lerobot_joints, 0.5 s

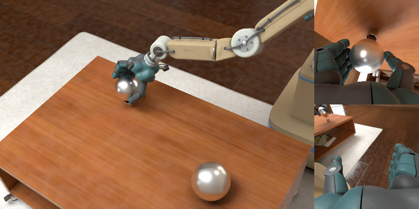R joints -39 29 111 128 -28 -24, 313 -309 477, 82 45 -36, 47 -88 -2, 156, tips 0 -96 181, 43 93 184, 14 93 184, -14 93 184, -43 93 184. L joints 42 36 45 23 -46 -41, 745 571 462, 52 28 -81, -76 58 -29, 100, tips 0 66 180, 43 -60 183, 14 -60 183, -14 -60 183, -43 -60 183. Torso joints 230. Camera -141 1478 1673, 43 -53 -73, -82 -57 -8
{"right_j1.pos": -39.3, "right_j2.pos": 28.9, "right_j3.pos": 111.4, "right_j4.pos": 128.5, "right_j5.pos": -28.0, "right_j6.pos": -23.6, "right_grip.pos": 100, "right_thumb_x.pos": 0.0, "right_thumb_y.pos": -95.8, "right_thumb_z.pos": 180.6, "right_index_x.pos": 42.7, "right_index_y.pos": 92.9, "right_index_z.pos": 183.7, "right_middle_x.pos": 14.2, "right_middle_y.pos": 92.9, "right_middle_z.pos": 183.7, "right_ring_x.pos": -14.2, "right_ring_y.pos": 92.9, "right_ring_z.pos": 183.7, "right_little_x.pos": -42.7, "right_little_y.pos": 92.9, "right_little_z.pos": 183.7, "left_j1.pos": 41.5, "left_j2.pos": 36.3, "left_j3.pos": 44.7, "left_j4.pos": 23.1, "left_j5.pos": -46.0, "left_j6.pos": -40.7, "left_grip.pos": 64, "left_thumb_x.pos": 0.0, "left_thumb_y.pos": 65.8, "left_thumb_z.pos": 179.9, "left_index_x.pos": 42.7, "left_index_y.pos": -60.2, "left_index_z.pos": 183.2, "left_middle_x.pos": 14.2, "left_middle_y.pos": -60.2, "left_middle_z.pos": 183.2, "left_ring_x.pos": -14.2, "left_ring_y.pos": -60.2, "left_ring_z.pos": 183.2, "left_little_x.pos": -42.7, "left_little_y.pos": -60.1, "left_little_z.pos": 183.2, "t1.pos": 229.5}

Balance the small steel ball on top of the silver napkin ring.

{"right_j1.pos": -39.3, "right_j2.pos": 28.9, "right_j3.pos": 111.4, "right_j4.pos": 128.5, "right_j5.pos": -28.0, "right_j6.pos": -23.7, "right_grip.pos": 100, "right_thumb_x.pos": 0.0, "right_thumb_y.pos": -95.8, "right_thumb_z.pos": 180.6, "right_index_x.pos": 42.7, "right_index_y.pos": 92.8, "right_index_z.pos": 183.7, "right_middle_x.pos": 14.2, "right_middle_y.pos": 92.8, "right_middle_z.pos": 183.7, "right_ring_x.pos": -14.2, "right_ring_y.pos": 92.8, "right_ring_z.pos": 183.7, "right_little_x.pos": -42.7, "right_little_y.pos": 92.8, "right_little_z.pos": 183.7, "left_j1.pos": 44.2, "left_j2.pos": 34.6, "left_j3.pos": 36.8, "left_j4.pos": 22.9, "left_j5.pos": -40.8, "left_j6.pos": -42.8, "left_grip.pos": 54, "left_thumb_x.pos": 0.0, "left_thumb_y.pos": 46.7, "left_thumb_z.pos": 179.9, "left_index_x.pos": 42.7, "left_index_y.pos": -50.2, "left_index_z.pos": 183.2, "left_middle_x.pos": 14.2, "left_middle_y.pos": -49.7, "left_middle_z.pos": 183.2, "left_ring_x.pos": -14.2, "left_ring_y.pos": -50.3, "left_ring_z.pos": 183.2, "left_little_x.pos": -42.7, "left_little_y.pos": -50.6, "left_little_z.pos": 183.2, "t1.pos": 229.6}
